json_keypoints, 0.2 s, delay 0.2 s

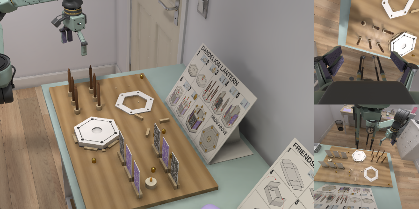R 572 53 260, 0 0 -100, 0 -100 0, 120. Base. Camera -122 -1272 1054, 53 62 -58, 78 -62 5
{"arm": {"points": [571.7, 52.9, 379.6, 571.8, 122.8, 259.6, 571.7, -17.1, 259.7]}, "base": [0.0, 0.0, 0.000]}

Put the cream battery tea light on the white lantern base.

{"arm": {"points": [567.9, -1.6, 385.6, 567.0, 48.6, 265.7, 566.9, -51.4, 265.5]}, "base": [0.0, 0.1, 0.000]}
